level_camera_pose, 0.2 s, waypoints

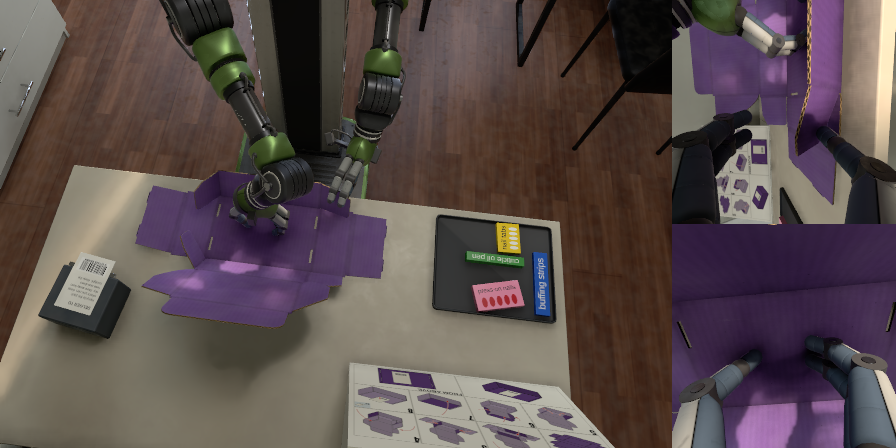R -140 1015 428, 0 100 0, 99 0 -12, 46, tips 0 -33 145, 12 31 146, -12 30 146. L 30 962 464, -38 37 -85, 15 93 34, 71, tips 0 45 146, 12 -43 147, -12 -43 147. Base. Camera 1034, 2 92 39, 100 -2 0
R465754357500600500599500488046t500500500i500500500m500500500 L508740366462537415515593534071t500500500i500500500m500500500 B500500500

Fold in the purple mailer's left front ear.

R465756357501600500599499487048t500500501i500501501m500502501 L502737361442531424519595525070t500499500
